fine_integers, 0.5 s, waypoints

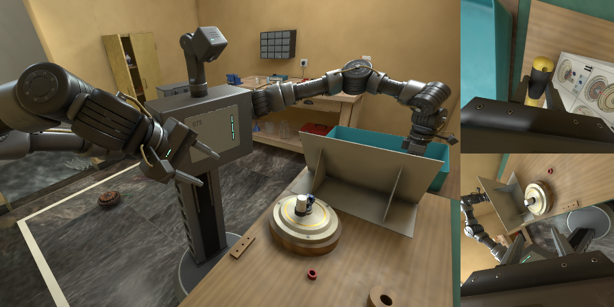R 411 -186 382, 0 70 -71, 0 -71 -70, 56. L 562 591 127, -1 -1 -100, 25 -97 1, 33. Base. Camera 783 -356 634, -74 47 -48, 57 82 -7
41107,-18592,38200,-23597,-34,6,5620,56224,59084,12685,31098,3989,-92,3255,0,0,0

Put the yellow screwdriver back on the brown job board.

41050,-18648,38161,-23599,-46,-2,5620,56266,59277,3349,31127,3994,-4,2270,2,-1,-2
